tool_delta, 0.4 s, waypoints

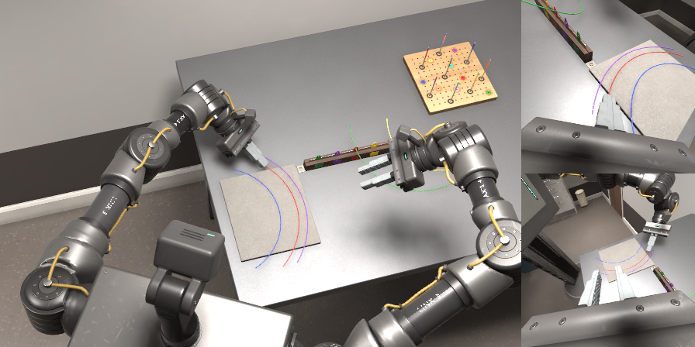R 253 1421 807, -81 59 -6, -7 0 100, 26. L 32 1661 986, 64 64 -42, -55 0 -84, 0. Base. Camera 2483, 2 87 50, 100 -2 0

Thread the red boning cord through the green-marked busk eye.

L533507472500500500500 B500500500
